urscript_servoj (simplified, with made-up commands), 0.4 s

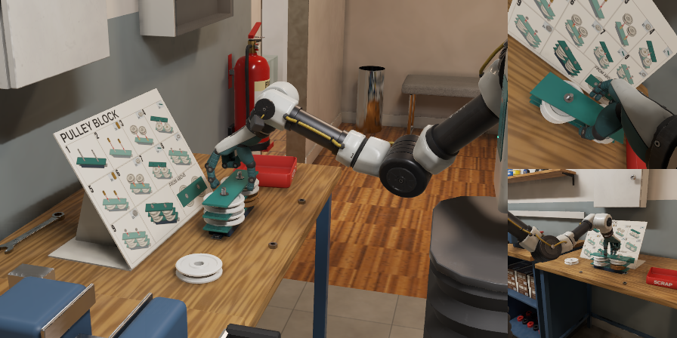R joints 35 25 78 24 -76 -3, 595 -411 940, -1 0 -100, 100 -4 -1, 68, tips 15 5 124, 23 88 125, 6 88 125, -10 40 66, -21 39 60. Torso joints 388. Base. Camera 162 1005 1485, 25 -91 -33, -97 -26 0
servoj([0.6105, 0.4277, 1.3619, 0.4124, -1.3322, -0.0544])
rq_move(74)
set_thumb([0.015, 0.005, 0.124])
set_index([0.023, 0.088, 0.125])
set_middle([0.006, 0.088, 0.125])
set_ring([-0.010, 0.040, 0.066])
set_little([-0.021, 0.039, 0.060])
set_torso([0.388])
set_base([0.000, 0.000, 0.0000])

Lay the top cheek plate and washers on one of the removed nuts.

servoj([0.6029, 0.4269, 1.3629, 0.4108, -1.3230, -0.0555])
rq_move(94)
set_thumb([0.015, 0.011, 0.124])
set_index([0.023, 0.083, 0.125])
set_middle([0.006, 0.083, 0.125])
set_little([-0.021, 0.039, 0.059])
set_base([0.000, 0.000, -0.0001])
